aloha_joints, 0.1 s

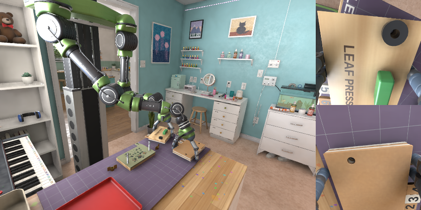R joints -31 34 51 -28 -53 -130, 648 81 892, 1 5 -100, -99 13 0, 123, tips 0 -71 145, 12 69 146, -12 70 146. L joints -8 -13 112 -11 -61 -160, 442 185 894, -1 -3 -100, 99 16 -1, 104, tips 0 61 146, 12 -60 147, -12 -60 147. Torso joints 734. Base. Camera 903 -597 1370, -52 80 -30, 83 56 4
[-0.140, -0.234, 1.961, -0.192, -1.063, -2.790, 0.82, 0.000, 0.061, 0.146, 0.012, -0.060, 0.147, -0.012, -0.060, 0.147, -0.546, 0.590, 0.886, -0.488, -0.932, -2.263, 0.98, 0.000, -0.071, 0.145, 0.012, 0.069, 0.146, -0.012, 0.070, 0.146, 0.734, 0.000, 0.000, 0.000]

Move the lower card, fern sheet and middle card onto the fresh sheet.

[-0.139, -0.234, 1.964, -0.191, -1.064, -2.791, 0.71, 0.000, 0.032, 0.147, 0.012, -0.032, 0.147, -0.012, -0.032, 0.147, -0.545, 0.576, 0.951, -0.471, -0.976, -2.293, 0.97, 0.000, -0.071, 0.145, 0.012, 0.069, 0.146, -0.012, 0.069, 0.146, 0.734, 0.000, 0.000, 0.000]
